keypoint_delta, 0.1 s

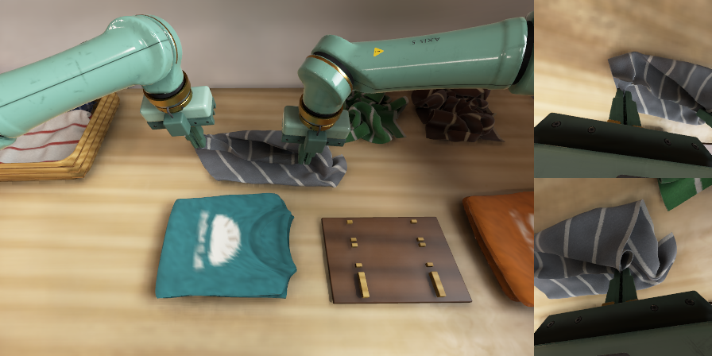R 78 416 349, -5 99 9, 100 6 -5, 2. L -139 385 368, 10 98 16, 99 -10 1, 2. Base. Head 0 54. Camera 1236, 0 81 58, 100 0 0

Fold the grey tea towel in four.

R502510489510502486501500487 L505503490504501494495502494 B500500500
